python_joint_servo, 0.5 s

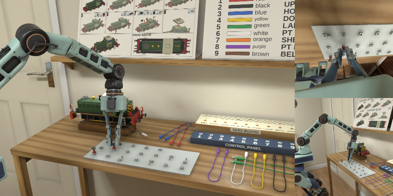R joints 44 45 16 81 -28 73 -34, 415 -351 848, -35 -10 -93, 26 -96 0, 15. Torso joints 273. Base. Camera -535 -928 1376, 87 38 -31, 39 -92 -5
arm.servo_j([0.771, 0.789, 0.283, 1.413, -0.489, 1.271, -0.590])
arm.gripper.move(0.015)
torso.move(0.273)
base.move(0.000, 0.000, 0.000)

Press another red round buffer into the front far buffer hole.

arm.servo_j([0.772, 0.766, 0.285, 1.402, -0.480, 1.301, -0.603])
arm.gripper.move(0.000)
base.move(0.000, 0.000, -0.001)
